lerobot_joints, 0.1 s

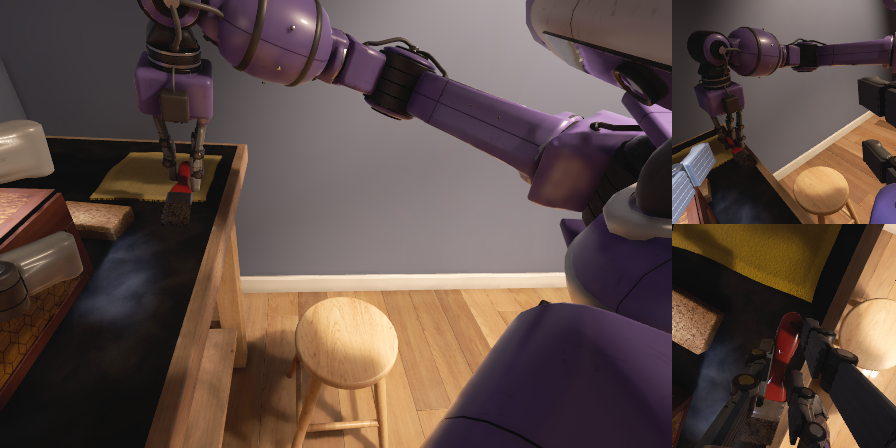R joints 120 45 -58 82 -101 103 97, 689 -2 985, 18 -1 -98, -57 -81 -10, 20. L joints 24 72 46 117 -33 69 -44, 449 235 1154, 21 -97 -11, -98 -21 1, 128. Torso joints 310. Camera 202 251 1251, 47 -67 -58, -78 -62 9
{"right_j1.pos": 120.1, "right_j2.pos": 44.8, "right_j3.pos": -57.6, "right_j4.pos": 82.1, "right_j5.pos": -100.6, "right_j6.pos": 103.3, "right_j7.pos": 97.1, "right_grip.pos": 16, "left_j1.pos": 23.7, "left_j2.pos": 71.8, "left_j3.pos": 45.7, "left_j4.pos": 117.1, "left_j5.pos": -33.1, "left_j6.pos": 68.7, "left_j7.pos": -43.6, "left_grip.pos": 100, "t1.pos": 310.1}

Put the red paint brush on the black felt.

{"right_j1.pos": 123.5, "right_j2.pos": 40.6, "right_j3.pos": -62.2, "right_j4.pos": 72.0, "right_j5.pos": -94.8, "right_j6.pos": 102.5, "right_j7.pos": 99.4, "right_grip.pos": 6, "left_j1.pos": 23.7, "left_j2.pos": 71.8, "left_j3.pos": 45.8, "left_j4.pos": 117.2, "left_j5.pos": -33.1, "left_j6.pos": 68.7, "left_j7.pos": -43.5, "left_grip.pos": 100, "t1.pos": 310.2}
